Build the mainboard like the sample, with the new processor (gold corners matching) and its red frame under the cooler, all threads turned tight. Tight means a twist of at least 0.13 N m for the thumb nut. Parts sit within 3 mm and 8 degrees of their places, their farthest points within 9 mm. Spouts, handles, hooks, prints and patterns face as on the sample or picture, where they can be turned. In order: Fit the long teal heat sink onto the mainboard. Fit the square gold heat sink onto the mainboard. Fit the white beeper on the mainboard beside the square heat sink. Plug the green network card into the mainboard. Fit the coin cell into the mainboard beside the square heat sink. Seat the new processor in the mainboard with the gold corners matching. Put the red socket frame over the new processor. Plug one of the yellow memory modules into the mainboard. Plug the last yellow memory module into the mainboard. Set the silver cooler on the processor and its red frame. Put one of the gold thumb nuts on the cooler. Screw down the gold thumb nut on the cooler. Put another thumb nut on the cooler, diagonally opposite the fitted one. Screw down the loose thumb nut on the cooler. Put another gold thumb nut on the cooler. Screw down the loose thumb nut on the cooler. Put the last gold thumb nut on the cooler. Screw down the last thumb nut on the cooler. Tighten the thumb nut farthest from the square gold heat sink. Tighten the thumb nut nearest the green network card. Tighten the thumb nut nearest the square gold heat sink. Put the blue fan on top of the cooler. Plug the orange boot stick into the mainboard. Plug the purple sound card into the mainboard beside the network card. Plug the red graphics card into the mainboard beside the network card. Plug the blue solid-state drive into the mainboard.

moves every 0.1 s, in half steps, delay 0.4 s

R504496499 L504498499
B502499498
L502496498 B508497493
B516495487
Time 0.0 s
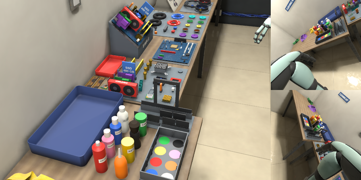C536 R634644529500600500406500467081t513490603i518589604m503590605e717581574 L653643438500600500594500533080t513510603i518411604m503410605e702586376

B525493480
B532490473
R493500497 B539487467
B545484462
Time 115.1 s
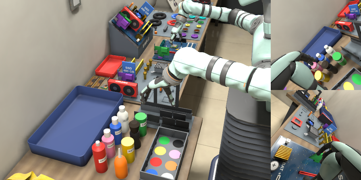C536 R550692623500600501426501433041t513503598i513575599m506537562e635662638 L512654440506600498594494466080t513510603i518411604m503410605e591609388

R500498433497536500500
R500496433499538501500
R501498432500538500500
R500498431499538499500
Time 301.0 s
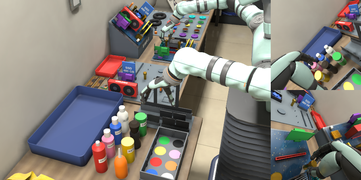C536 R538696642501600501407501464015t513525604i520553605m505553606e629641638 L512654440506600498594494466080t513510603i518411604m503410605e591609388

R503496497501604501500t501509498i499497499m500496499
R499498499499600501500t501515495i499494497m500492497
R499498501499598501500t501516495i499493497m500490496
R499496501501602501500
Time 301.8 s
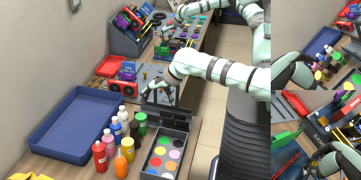C536 R538697641501600499406502535010t513528604i520548605m505552605e632635638 L512654440506600498594494466080t513510603i518411604m503410605e591609388

R503496503500608500500t501511496i499497499m500493497
R503496503501608499500t500504499i500499500m500498499
R504496501501592499500t500499500i500501500m500501500
R503496500500516500500t500499500i500501500m500502500
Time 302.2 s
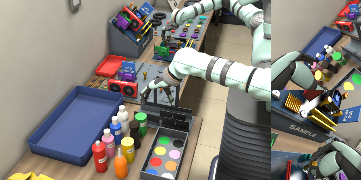C536 R537697641500600499461501592010t513527604i520548604m505552605e619636635 L512654440506600498594494466080t513510603i518411604m503410605e591609388

R503496500500436500500t500498500i500502500m500502500
R506496500501400501500t500498500i500503500m500502500
R504498498500392503500t500496500i500504500m500503500
R501498499499390501500
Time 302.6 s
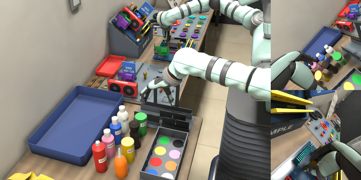C536 R537697642500600499536500593012t513526604i521548605m506553606e602634627 L512655440506600498594494466080t513510603i518411604m503410605e591609388

R501498499500390500500t500498500i500503500e578498524
R503496497500390500500i500503500
R504496498499392501500
R504496498499396501500t499500500i500502501
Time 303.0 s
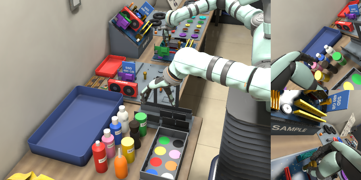C536 R537697642500600500476500597017t513524604i520552605m506555606e615636634 L513654440505600498594494466080t513510603i518411604m503410605e591609388

R504496501499398501500t499502500i500500501m500498500
R503494503497400503500t499505500i500496500m500494499
R500494503499400504500t500505500i499494500m500494500
R500496500499396504500t500504500i499494500m500494500
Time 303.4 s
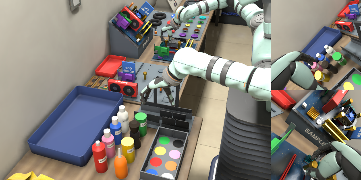C536 R538697641502600500412502548022t513522604i520555605m506557606e630636638 L512654440506600498594494466080t513510603i518411604m503410605e591609388

R501496499499396501500t500499500i500495500m500501500
R503496497499456501500t500501499i500499499m500498499
R503496497500544500500t500508498i499497499m499496498e526480507
R503496500501592499500t501515495i499495498m499493497
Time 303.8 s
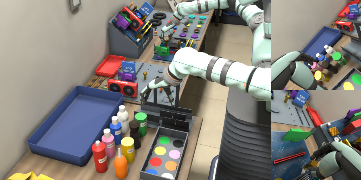C536 R538697641501600501403501474015t513525604i520553605m506553605e631640638 L512654440506600498594494466080t513510603i518411604m503410605e591609388

R504496498501602501500t502516495i499494498m499493497
R500496497501602501500t502515495i499493497m500492497
R498496496499600501500
R499496499500600503500
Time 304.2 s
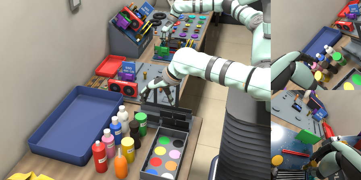C536 R538697642501600500413501450013t513525604i520550605m506551605e627644638 L512655441506600498594494466080t513510603i518411604m503410605e591609388

R499494499501604501500
R500494500501608501500e440494487
R499496501503608500500
R499494501503608500500
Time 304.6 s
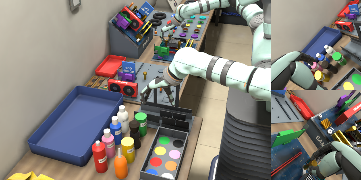C536 R538697641501600500403501524011t512528604i520550605m505551605e632636638 L512654440506600498594494466080t513510603i518411604m503410605e591609388

R500494500503608500500
R501496501501608499500t502508498i499497499m500495498
R501496501501608499500t500501500i500499500m500499500
R501494501501566499500t500499500i500501500m500501500
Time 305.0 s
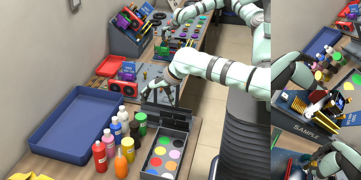C536 R538697642500600499449501586011t512527604i520549605m505551605e622634636 L512654440506600498594494466080t513510603i518411604m503410605e591609388

R500494500501482499500t500499500i500502500m500502500
R501496499501418499500t501498500i500503500m500502500e553502531
R504496498500396500500t500498500i500503500m500502500
R504496498500392500500t500497500i500503500m500503500
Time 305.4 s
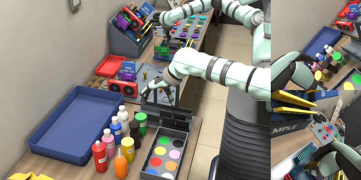C536 R538697642500600499528501596012t512526604i520550605m506551605e604634628 L512654440506600498594494466080t513510603i518411604m503410605e591609388

R503498500500392500500t500498500i500503500
R501498499499392501500i500503500
R503498497499392501500t501499500
R504496498499394501500i500502500
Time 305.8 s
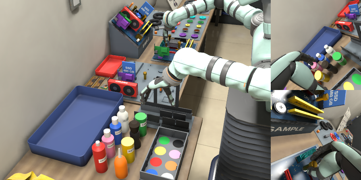C536 R537697642501600500487500599017t512524604i520552605m506554606e612635633 L512654440506600498594494466080t513510603i518411604m503410605e591609388

R504496501497398500500
R503496503499400501500t500504500i500498500m500495499
R501496501499398501500t500505500m500494499
R501498501499394501500i500497501m500494500
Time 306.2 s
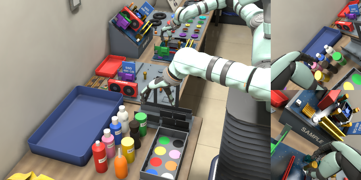C536 R537697641501600500419501558021t512522604i520556605m506556606e629636638 L512654440506600498594494466080t513510603i518411604m503410605e591609388

R503498500499392501500t500504500i500497501m499500500
R503496497499404501500t500499500i500496500m500501500
R503496497499444501500i500494500
Ri500494500
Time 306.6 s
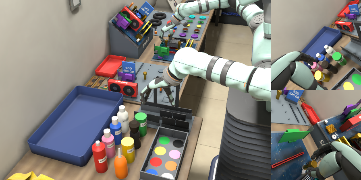C536 R538697641501600501401502485017t513524604i520555605m506553605e632639638 L512654440506600498594494466080t513510603i518411604m503410605e591609388

Ri500496500
Rt500506499i499498499m500497499
R501498499500514500500t500509498i499498498m500496498
R500498500500554500500
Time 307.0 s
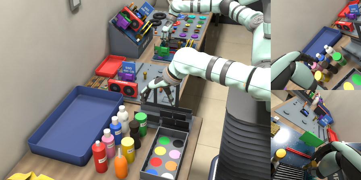C536 R538697642500600500430500428015t513525605i520551605m505553605e621647636 L512654441506600498594494466080t513510603i518411604m503410605e591609388

R500498500501592499500t501509498i499497499m499496499
R500496500500604500500t501510497i499496499m499496499
R500496500500602503500t501512496i498494498m499494498
R499498499499598501500t501513495i498493497
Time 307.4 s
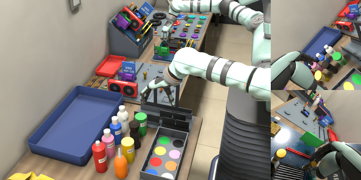C536 R538697641500600500428500431012t513526604i520549605m506552605e622647637 L512654440506600498594494466080t513510603i518411604m503410605e591609388

R499498499500598500500t501514495i498492497m500493497
R499496501501602501500i499493497
R500496503501608501500
R500496503501610501500i499494498
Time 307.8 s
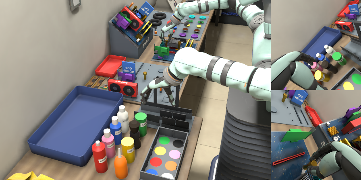C536 R538697641501600501400501496011t513527604i520549605m505552605e632638638 L513654440506600498594494466080t513510603i518411604m503410605e591609388

R500496503503608500500e421500478
R500496503501608499500
R503496503501608499500t502512497i499495499m500494498
R503496503501610499500t501505499i500498499m500498499
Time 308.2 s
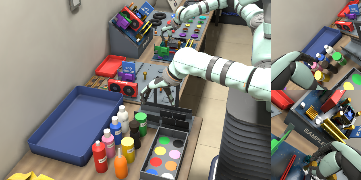C536 R538697641500600499426501567010t512527604i520548605m505552605e627636637 L512654440506600498594494466080t513510603i518411604m503410605e591609388

R503496503501598499500t500499500i500500499m500501500
R503496500501526499500i500502500
R503496500501442499500t500499500i500502500m500502500
R504498498500402500500t500498500i500503500m500502500e570506538
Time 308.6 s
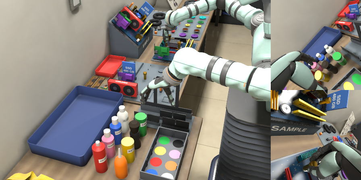C536 R537697642499600499498501600010t512527604i520548605m505552605e611636632 L512654440506600498594494466080t513510603i518411604m503410605e591609388

R504496498499392501500t500497500i500503500m500503500
R501496499500390500500t500497499i500503500
R501498499500392500500t500499500i500504500
R501498499499392501500t500499500i500504500m500501500
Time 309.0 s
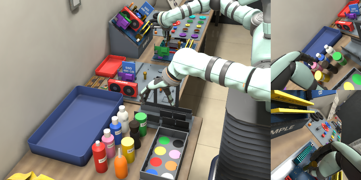C536 R537697642500600500517500599014t512525604i520550605m505553605e606636630 L512655440506600498594494466080t513510603i518411604m503410605e591609388

R504496498499390501500
R504496498499394501500t501499500
R504496501499400501500t501501500m500499500
R501496501499400501500t501504500i500497500m500495500
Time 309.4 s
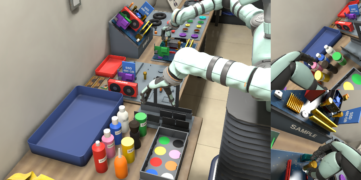C536 R537697641501600500441500580020t512522604i520553605m505556605e623637637 L512654440506600498594494466080t513510603i518411604m503410605e591609388

R500494503499398501500
R500494500499396501500t500504500m500495500
R503496500499394501500t500503500i500497500m500495500
R503496497497450503500t500498501i500497501m501500500e464518492
